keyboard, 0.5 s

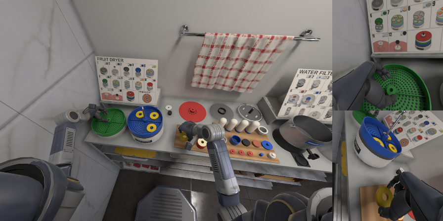R 110 606 314, 5 100 6, -63 -2 78, 34, tips 15 13 124, 15 79 125, 6 45 64, -10 42 58, -22 41 52. L -391 597 445, 39 91 16, 37 0 -93, 44, tips 15 -17 124, 23 -76 125, 6 -76 125, -10 -40 67, -21 -39 60. Base. Head 5 50. Camera 1501, 0 77 64, 100 0 0

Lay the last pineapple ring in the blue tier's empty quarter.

R> a80 r63 s8 x15
